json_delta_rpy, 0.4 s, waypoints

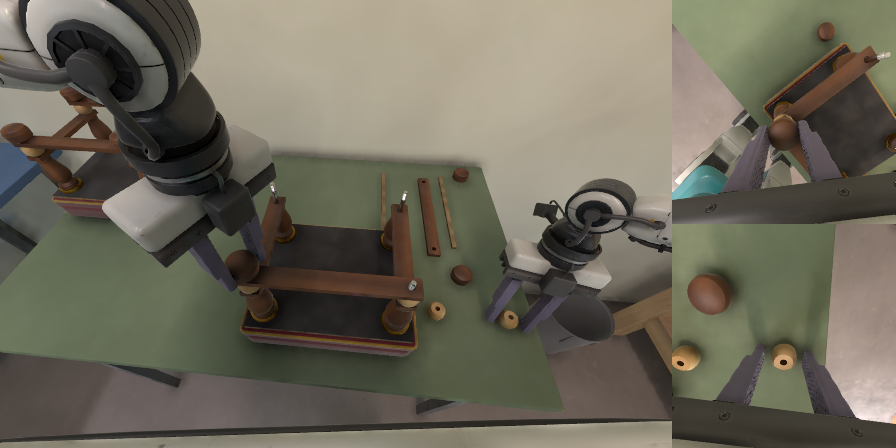R 318 -335 17, -24 9 -97, -33 -94 0, 52. L 325 114 228, 3 4 -100, 80 -60 0, 40. Base. Camera 145 -2 540, 62 -2 -79, -3 -100 0

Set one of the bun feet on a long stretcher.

{"right": {"position": {"x": 0.1, "y": 0.0, "z": 0.1}, "grip": 0.09}, "left": {"position": {"x": 0.0, "y": 0.0, "z": -1.0}, "grip": 0.47}}
